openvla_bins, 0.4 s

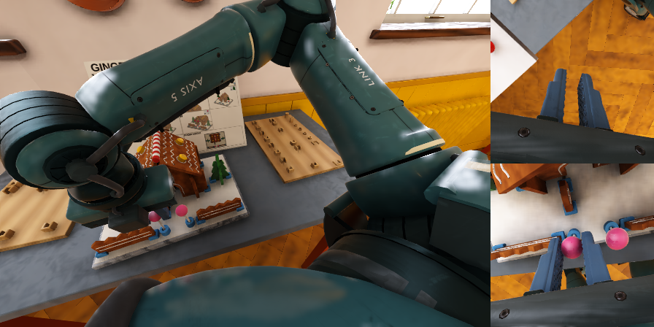R -169 97 306, -9 55 83, 93 -24 26, 22. L -500 68 33, -1 74 68, 79 42 -45, 15. Base. Head -32 43. Camera 364, 0 -73 -68

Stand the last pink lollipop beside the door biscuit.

128 132 132 128 128 128 46 128 128 128 128 128 128 34 128 128 128 128 128
